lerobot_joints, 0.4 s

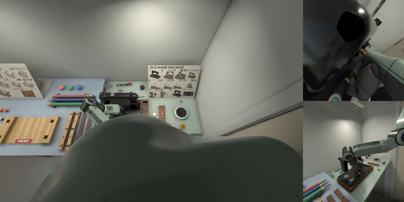R joints -27 19 67 -31 -107 122, 531 103 72, 0 0 -100, -16 -99 0, 9, tips 23 36 128, 24 74 131, 8 54 76, -13 51 67. Torso joints 821. Base. Camera 90 -23 982, 43 -17 -88, -36 -93 0
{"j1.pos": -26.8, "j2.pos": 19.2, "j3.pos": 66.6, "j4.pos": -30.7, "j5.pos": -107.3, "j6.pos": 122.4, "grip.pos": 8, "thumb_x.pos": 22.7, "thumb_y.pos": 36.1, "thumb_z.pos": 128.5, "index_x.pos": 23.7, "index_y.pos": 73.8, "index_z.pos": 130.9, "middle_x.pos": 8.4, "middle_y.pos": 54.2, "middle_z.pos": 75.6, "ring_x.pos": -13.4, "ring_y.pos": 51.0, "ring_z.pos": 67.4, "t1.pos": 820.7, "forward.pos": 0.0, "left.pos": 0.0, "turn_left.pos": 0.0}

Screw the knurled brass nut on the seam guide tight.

{"j1.pos": -28.0, "j2.pos": 14.1, "j3.pos": 74.2, "j4.pos": -34.3, "j5.pos": -101.9, "j6.pos": 109.5, "grip.pos": 9, "thumb_x.pos": 22.9, "thumb_y.pos": 35.1, "thumb_z.pos": 128.5, "index_x.pos": 23.9, "index_y.pos": 75.9, "index_z.pos": 131.0, "middle_x.pos": 8.4, "middle_y.pos": 54.3, "middle_z.pos": 75.5, "ring_x.pos": -13.4, "ring_y.pos": 50.0, "ring_z.pos": 67.4, "t1.pos": 820.7, "forward.pos": -0.1, "left.pos": 0.0, "turn_left.pos": 0.0}
